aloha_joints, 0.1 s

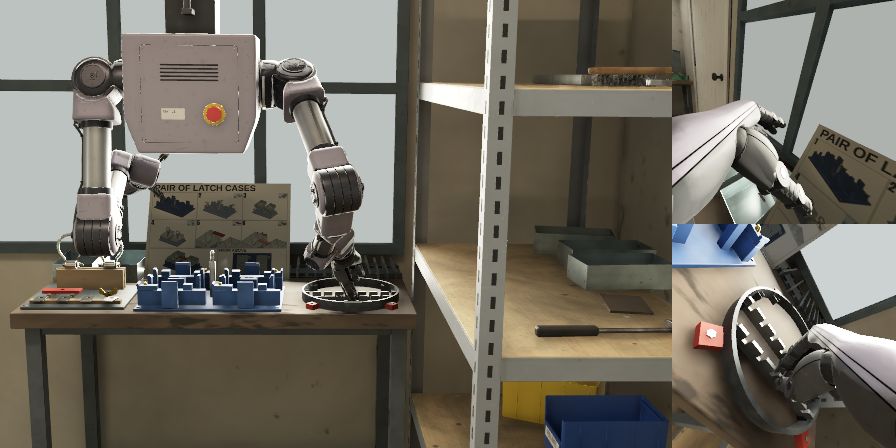R joints -57 15 116 -38 -26 35, 172 -368 27, 7 -34 -94, 100 7 5, 0, tips 15 41 124, 21 55 125, 5 55 125, -12 43 55, -28 40 50. L joints -19 -1 140 157 55 -105, 450 199 256, 75 -25 -61, -46 -86 -22, 96, tips 15 12 123, 26 -105 124, 5 -106 125, -16 -106 122, -40 -102 103. Torso joints 543. Base. Camera -1863 -237 589, 98 -4 -18, -4 -100 1
[-0.337, -0.010, 2.442, 2.737, 0.957, -1.832, 1.00, 0.015, 0.012, 0.123, 0.026, -0.105, 0.124, 0.005, -0.106, 0.125, -0.016, -0.106, 0.122, -0.040, -0.102, 0.103, -0.987, 0.260, 2.020, -0.658, -0.446, 0.607, 0.00, 0.015, 0.041, 0.124, 0.021, 0.055, 0.125, 0.005, 0.055, 0.125, -0.012, 0.043, 0.055, -0.028, 0.040, 0.050, 0.543, 0.000, 0.000, 0.000]

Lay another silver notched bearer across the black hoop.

[-0.337, -0.008, 2.442, 2.738, 0.958, -1.831, 1.00, 0.015, 0.012, 0.123, 0.026, -0.105, 0.124, 0.005, -0.106, 0.125, -0.016, -0.106, 0.122, -0.040, -0.102, 0.103, -0.982, 0.256, 2.007, -0.665, -0.438, 0.613, 0.00, 0.022, 0.080, 0.100, 0.019, 0.033, 0.114, 0.005, 0.034, 0.112, -0.012, 0.043, 0.055, -0.027, 0.040, 0.050, 0.543, 0.000, 0.000, 0.000]
